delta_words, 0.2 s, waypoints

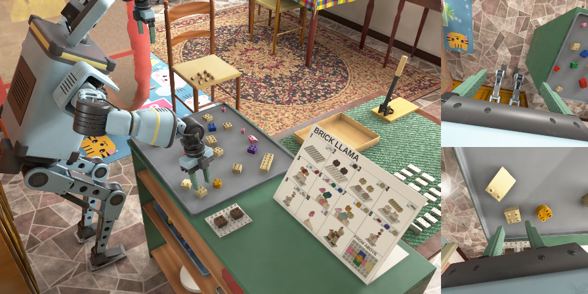R -67 973 1032, 14 98 -14, 72 0 70, 43. L -321 719 1691, 0 100 0, 55 0 -84, 110. Base. Camera 1036, 0 62 78, 100 0 0

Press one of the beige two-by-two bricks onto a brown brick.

R left 5 down 7 away 5 tipleft 1 L right 0 B500500500
